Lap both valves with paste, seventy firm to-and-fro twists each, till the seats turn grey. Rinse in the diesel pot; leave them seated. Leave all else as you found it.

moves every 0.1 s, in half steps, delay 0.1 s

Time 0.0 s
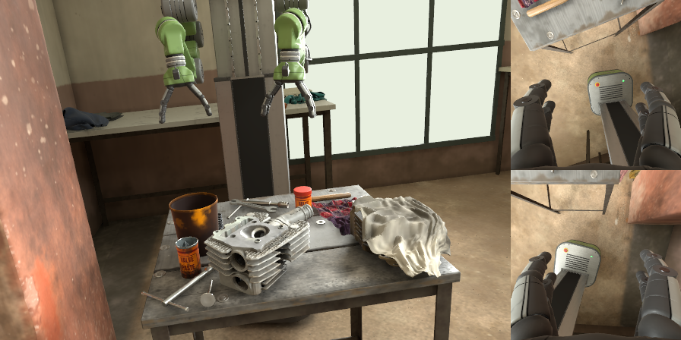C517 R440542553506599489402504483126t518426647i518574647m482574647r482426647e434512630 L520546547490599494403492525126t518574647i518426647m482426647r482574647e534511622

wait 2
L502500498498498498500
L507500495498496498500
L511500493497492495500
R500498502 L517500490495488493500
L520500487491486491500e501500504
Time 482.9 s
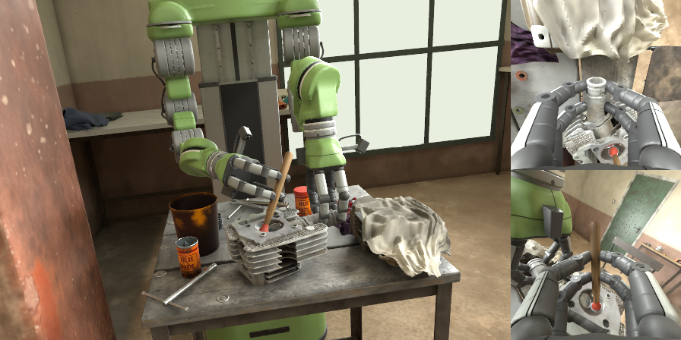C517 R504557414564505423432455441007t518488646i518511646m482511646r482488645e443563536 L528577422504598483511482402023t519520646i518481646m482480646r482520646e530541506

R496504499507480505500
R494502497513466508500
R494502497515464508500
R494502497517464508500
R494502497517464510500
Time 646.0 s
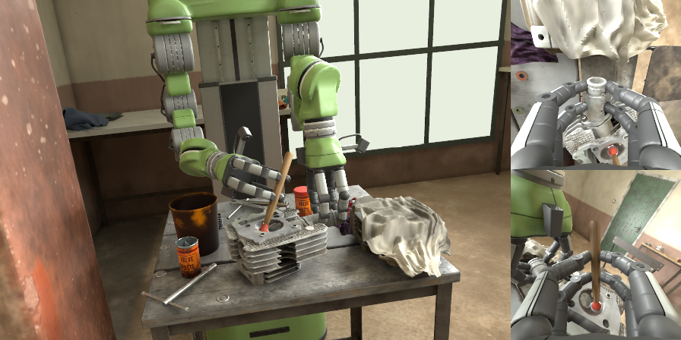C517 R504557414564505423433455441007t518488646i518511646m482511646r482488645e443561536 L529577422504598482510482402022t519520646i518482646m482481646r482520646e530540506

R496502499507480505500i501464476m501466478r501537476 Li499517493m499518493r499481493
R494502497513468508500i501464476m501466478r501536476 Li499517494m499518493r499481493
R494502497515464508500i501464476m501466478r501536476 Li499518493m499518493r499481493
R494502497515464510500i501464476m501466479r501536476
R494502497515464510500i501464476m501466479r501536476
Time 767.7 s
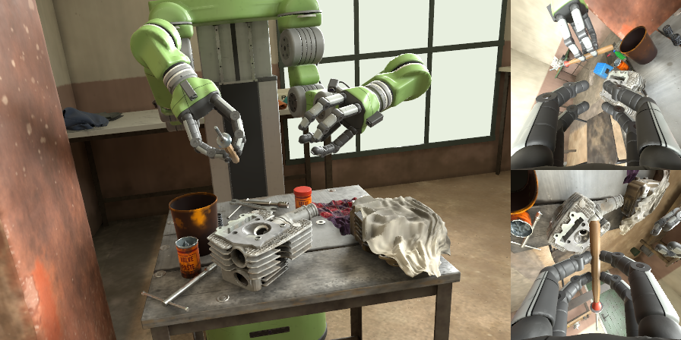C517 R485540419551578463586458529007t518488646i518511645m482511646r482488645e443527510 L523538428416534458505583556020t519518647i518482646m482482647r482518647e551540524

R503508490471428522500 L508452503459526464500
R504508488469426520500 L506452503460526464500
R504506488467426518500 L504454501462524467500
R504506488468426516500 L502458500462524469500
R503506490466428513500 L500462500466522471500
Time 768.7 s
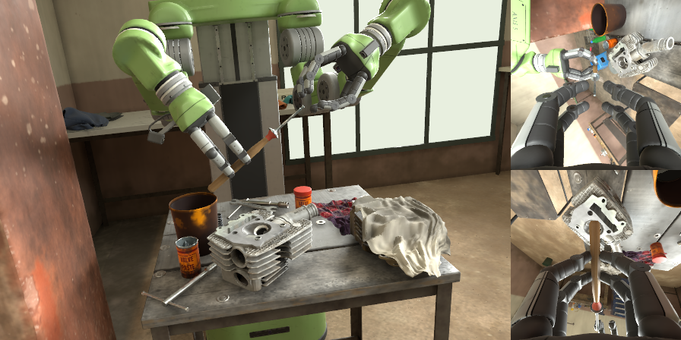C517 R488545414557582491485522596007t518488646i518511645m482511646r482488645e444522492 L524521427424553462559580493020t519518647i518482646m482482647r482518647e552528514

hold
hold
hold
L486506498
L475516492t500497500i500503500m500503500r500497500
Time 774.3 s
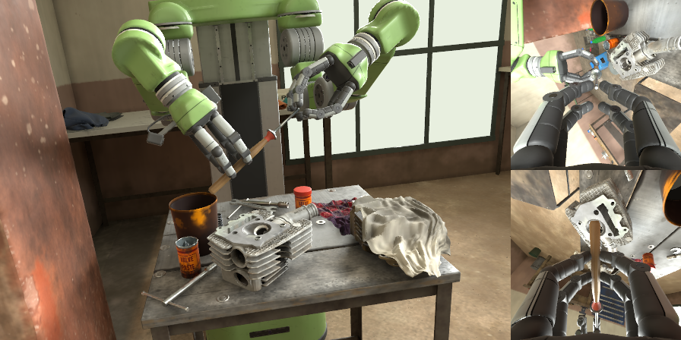C517 R487546414556582492472528592007t519488646i518511645m482511646r482488645e444523491 L518525424424553463560580492007t519512646i518489647m482489647r482512646e549530513

Lt500496500i500506500m500505500r500495500
Lt500501500i500501499m500505500r500495500
Lt500497498i500507497m500504498r500496498
Lt500492496i500513494m500510495r500491495
Lt500487494i500518491m500515491r500485491
Lm500515492
L500498502r500486493
hold
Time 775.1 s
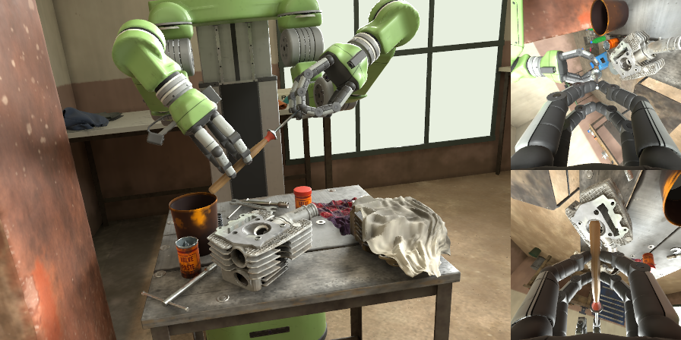C517 R488546414556582492472528592007t519488646i518511645m482511646r482488645e444523491 L518525424424553463560580492000t519509646i518494647m482495646r482506645e549530513

hold
R500496502499502504500
R500496502497504510500
R499496504496504512500
R499496504499504510500
R499498504499502510500
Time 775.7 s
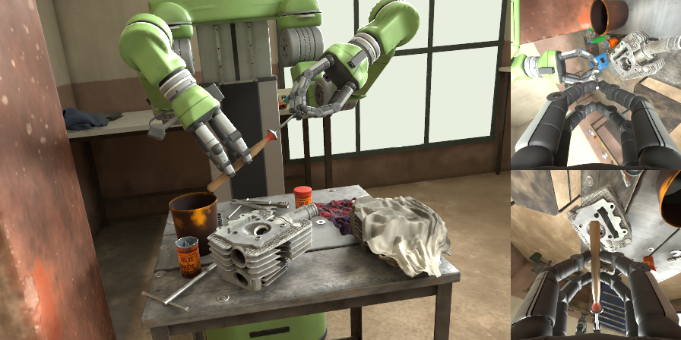C517 R487545414551585490473528592007t519488646i518511646m482511645r482488645e445522491 L518525424424553463560580492000t519510646i518494647m482495646r482506645e549530513

R500498502497502510500
R500498502497504510500
R501498504497504510500
R501498504497502510500
R501498504499502510500
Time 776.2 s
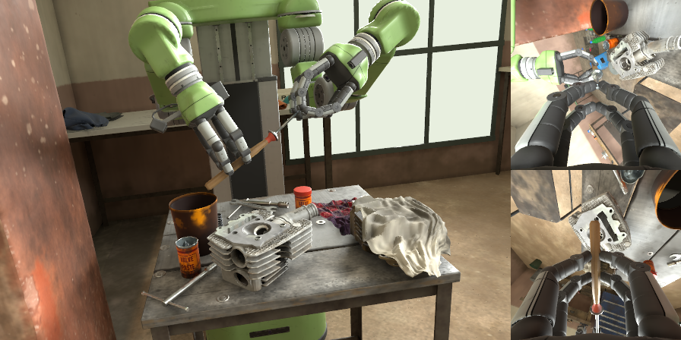C517 R487545414544589486473528592007t519488646i518512646m482511645r482488645e447522492 L518525424424553463560580492000t519510646i518494647m482495646r482506645e549530513

R500498502499504510500
R500500502497504510500
hold
R499498504499500504500
hold
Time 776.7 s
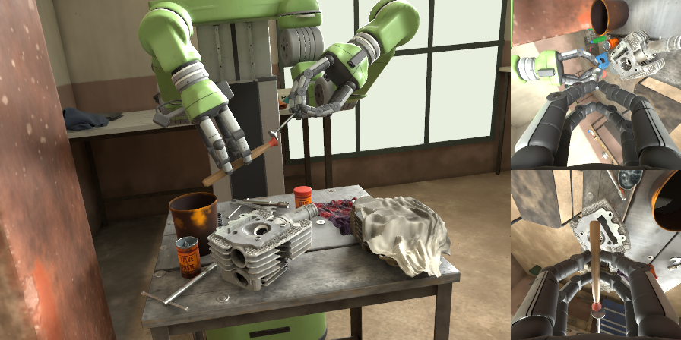C517 R487545414538591484473527592007t519488646i518512646m482511645r482488645e449521492 L518525424424553463560580492000t519509646i518494647m482495646r482506645e549530513

R500498502
R498498502
R490504499
R480510495
R471512492
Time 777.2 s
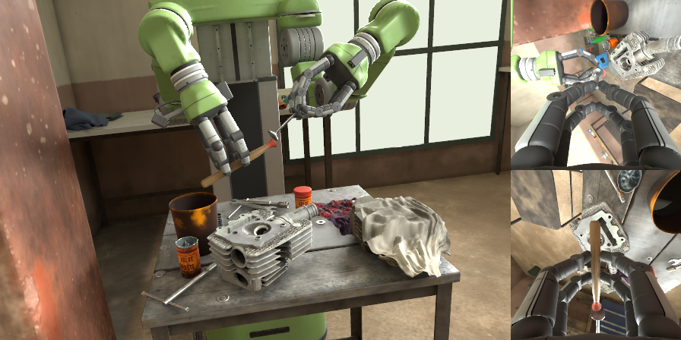C517 R486546414537592485472527592007t519488646i518512646m482511645r482488645e449521492 L518525424424553463560580492000t519509646i518494647m482495646r482506645e549530513

R463512489
R455508490
R448504493
R440500494 L493502505501502494500
R432500493 L489506507502504488500
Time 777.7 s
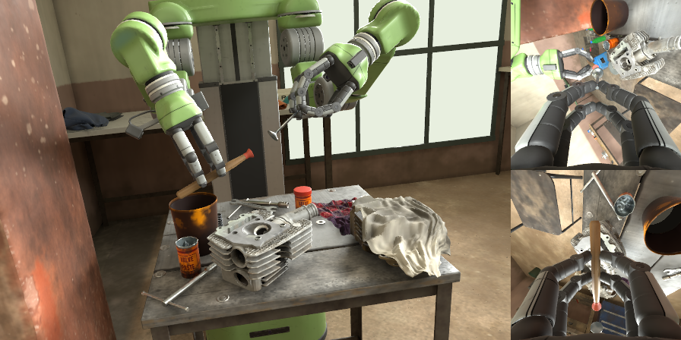C517 R476548411537591485472527592007t519488646i518512646m482511645r482488645e444522491 L518525424424553463560580492000t519509646i518494647m482495646r482506645e549530513

R426500492 L485508508502506484500
R422498493 L481512509505510480500
R418498493 L477514509506512475500
R416498493 L474516511506512471500
R416498493 L470518512506512469500
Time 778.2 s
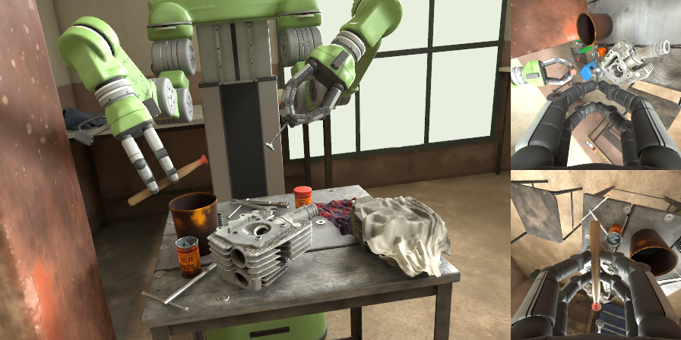C517 R456548408538591485472527592007t519488646i518512646m482511645r482488645e434521489 L514529426431566470571569490000t519509646i518494647m482495646r482506645e545526510

R418498493 L468522514506514469500
R424498494t499525486i501464477 L468520514507514467500
R430498492 L470520514507514465500
R436498495 L468522514509516465500
R446498497 L468522514509516465500e455464492
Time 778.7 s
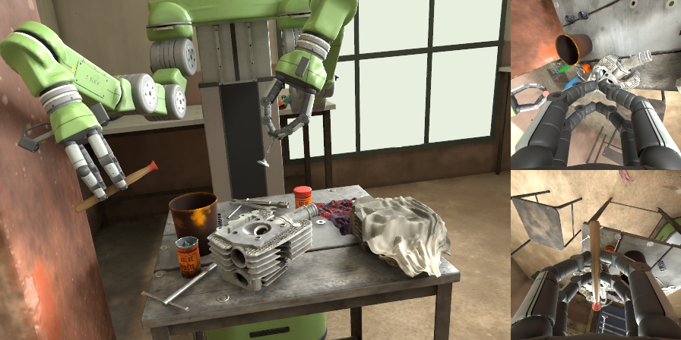C517 R434548405538591485472527592007t518488646i518511646m482511645r482488645e423517487 L506535429452586483587545483000t519509646i518494647m482495646r482506645e535520507

R470498500e487492494 L468522514507514465500e454464496
L470522514507514467500t500488494i500515492
R503500505 L472522514506514469500
L474520513506512471500
L476518511506510475500
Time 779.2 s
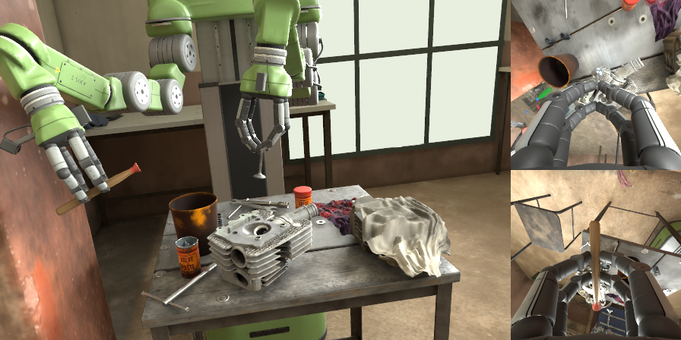C517 R427549404537591484472527592007t518488646i518511646m482511646r482488645e420515486 L497543433483598495595515471000t519509646i518493647m482495646r482506645e523512506

L481514509503510478500
L484510510502508482500
L489508509502506486500
L495502505
L499500504500500498500
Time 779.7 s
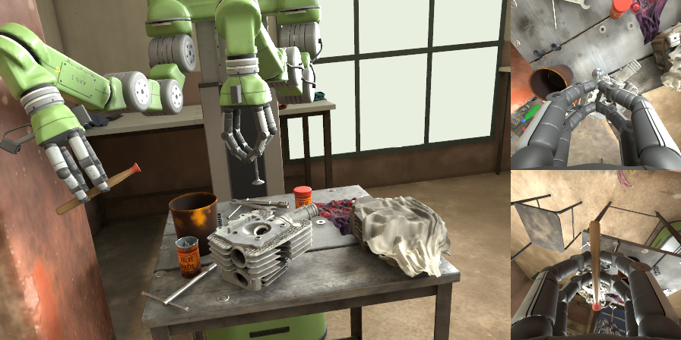C517 R427548404537591484472527592007t518488646i518511646m482511646r482488645e420515486 L493546434500600499594500465000t519509646i518493647m482495646r482506645e515510505

hold
hold
hold
hold
L503498505
hold
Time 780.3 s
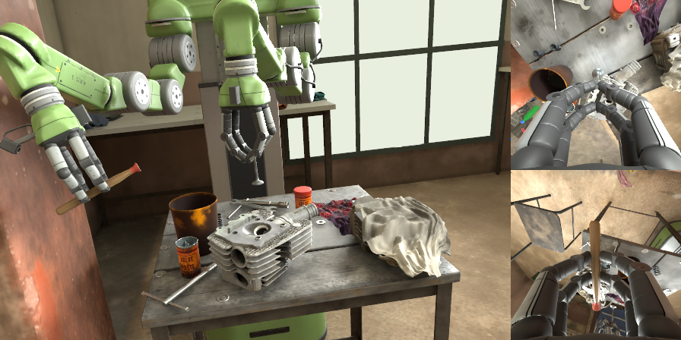C517 R427548404537591484472527592007t518488646i518511646m482511646r482488645e420515486 L493547434500600500594500465000t519509646i518493647m482495646r482506645e514510505

hold
hold
L493500505
L481500505
L465498507
L450498509
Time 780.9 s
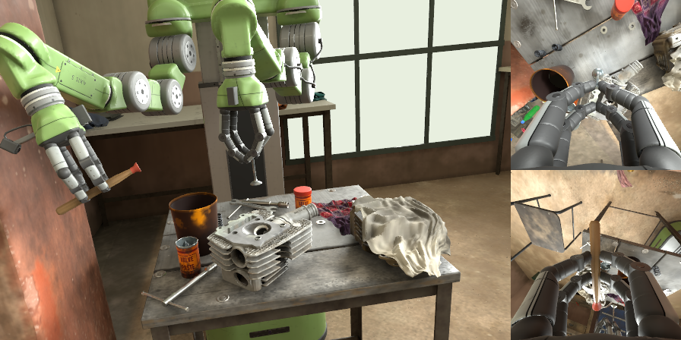C517 R427548404537591484472527592007t518488646i518511646m482511646r482488645e420515486 L491547435500600500594500465000t519509646i518493647m482495646r482506645e513510505

L440500512
L438500514
L436498513
L438500512
L444500510
